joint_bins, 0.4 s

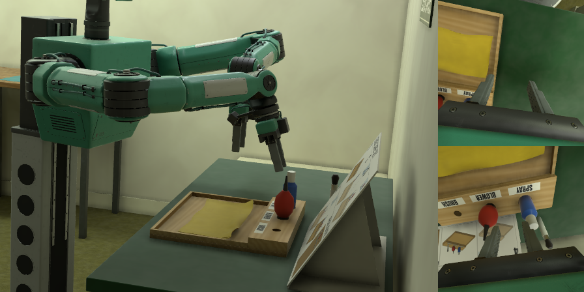R joints 94 29 -89 93 -103 81 -127, 682 -88 156, 33 7 -94, -20 98 0, 40. L joints 106 25 -100 108 102 -83 93, 510 41 159, 0 -1 -100, -21 98 -1, 60. Torso joints 603. Base. Camera 1283 -1786 580, -41 89 -21, 90 43 7

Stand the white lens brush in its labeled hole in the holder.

128 87 129 68 131 125 108 92 128 128 128 128 128 128 128 139 128 128 128 128
